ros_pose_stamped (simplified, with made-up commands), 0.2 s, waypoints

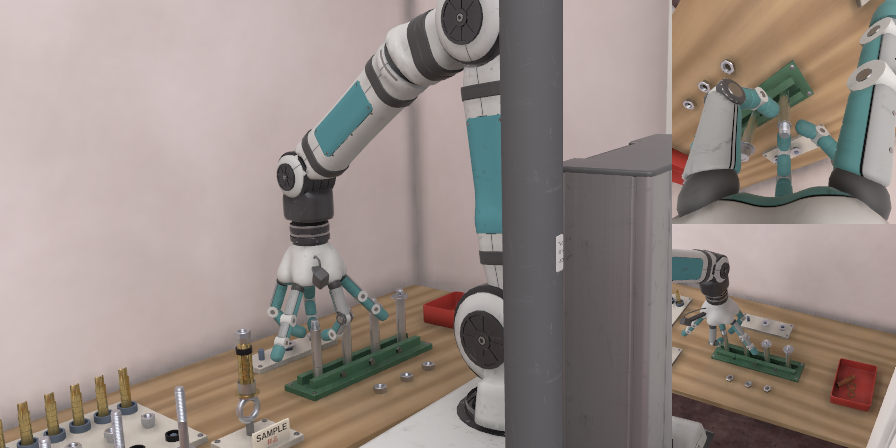R 438 -58 903, 0 0 -100, 100 -7 0, 29, tips 0 -23 133, 110 -36 132, 13 18 133, -13 18 132, -111 -36 131. Camera -417 850 1337, 65 -73 -20, -76 -65 -5
pose: {position: {x: 0.4381, y: -0.0582, z: 0.9030}, orientation: {x: -0.732, y: -0.681, z: 0.000, w: 0.001}}
gripper: {position: 0.0286}
thumb: {thumb_x: 0.0000, thumb_y: -0.0225, thumb_z: 0.1325}
index: {index_x: 0.1101, index_y: -0.0359, index_z: 0.1317}
middle: {middle_x: 0.0131, middle_y: 0.0180, middle_z: 0.1327}
ring: {ring_x: -0.0130, ring_y: 0.0180, ring_z: 0.1325}
little: {little_x: -0.1114, little_y: -0.0361, little_z: 0.1306}

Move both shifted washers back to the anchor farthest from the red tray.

pose: {position: {x: 0.4386, y: -0.0588, z: 0.9126}, orientation: {x: -0.732, y: -0.681, z: 0.000, w: 0.001}}
gripper: {position: 0.0378}
thumb: {thumb_x: 0.0000, thumb_y: -0.0271, thumb_z: 0.1325}
index: {index_x: 0.1140, index_y: -0.0369, index_z: 0.1278}
middle: {middle_x: 0.0160, middle_y: 0.0220, middle_z: 0.1327}
ring: {ring_x: -0.0160, ring_y: 0.0219, ring_z: 0.1325}
little: {little_x: -0.1134, little_y: -0.0371, little_z: 0.1286}
